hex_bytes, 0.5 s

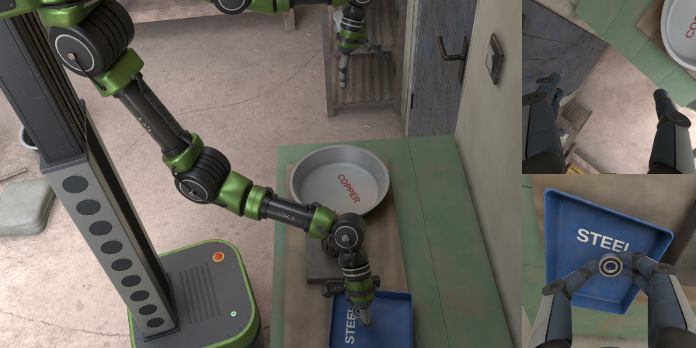R 70 1171 630, -1 100 0, -21 0 98, 24, tips 0 -21 145, 12 20 146, -12 22 146. L 167 978 1305, 27 96 1, -84 24 -49, 126, tips 0 75 145, 12 -74 147, -12 -74 147. Base. Camera 1232, -10 72 68, 99 14 0

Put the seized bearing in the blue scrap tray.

8047F19067EF7F9801CE880078C82780085181180086B81C800800800800800800000800800800800800800800800800800800800
